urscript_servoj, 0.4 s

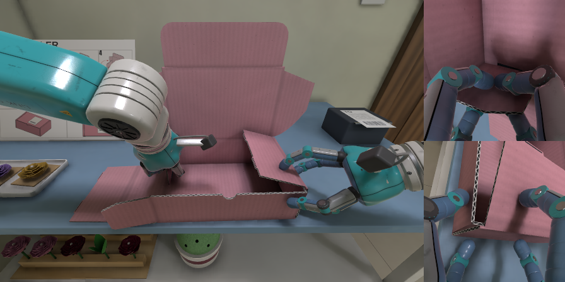R joints 27 62 -56 120 68 -25 77, 385 -146 63, 33 75 -57, 91 -42 -3, 67, tips 0 -41 124, 40 0 123, 0 40 123, -40 0 123. L joints 69 33 -88 106 -146 78 -35, 473 95 40, 54 3 -84, -57 -72 -39, 4, tips 0 9 117, 10 0 117, 0 -8 116, -7 0 116. Torso joints 454. Base. Head 0 32. Camera 165 0 289, 85 0 -53, 0 -100 0
servoj([0.4714, 1.0820, -0.9792, 2.0946, 1.1792, -0.4350, 1.3360]) # right
rq_move(120) # right
set_thumb([0.000, -0.041, 0.124]) # right
set_index([0.040, 0.000, 0.123]) # right
set_middle([0.000, 0.040, 0.123]) # right
set_ring([-0.040, 0.000, 0.123]) # right
servoj([1.2025, 0.5700, -1.5434, 1.8424, -2.5405, 1.3646, -0.6143]) # left
rq_move(247) # left
set_thumb([0.000, 0.009, 0.117]) # left
set_index([0.010, 0.000, 0.117]) # left
set_middle([0.000, -0.008, 0.116]) # left
set_ring([-0.007, 0.000, 0.116]) # left
set_torso([0.454])
set_base([0.000, 0.000, 0.0000])
set_head([-0.0009, 0.5571])

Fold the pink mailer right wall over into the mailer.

servoj([0.4567, 0.9674, -0.8885, 2.1952, 0.8169, -0.8330, 1.7244]) # right
rq_move(122) # right
set_thumb([0.000, -0.039, 0.123]) # right
set_index([0.038, 0.000, 0.123]) # right
set_ring([-0.040, 0.000, 0.124]) # right
servoj([1.1945, 0.5654, -1.5483, 1.8243, -2.5346, 1.3464, -0.6237]) # left
rq_move(255) # left
set_thumb([0.000, 0.000, 0.111]) # left
set_index([-0.008, 0.000, 0.104]) # left
set_middle([0.000, 0.008, 0.104]) # left
set_ring([0.009, 0.000, 0.104]) # left
set_base([0.000, 0.000, 0.0006])
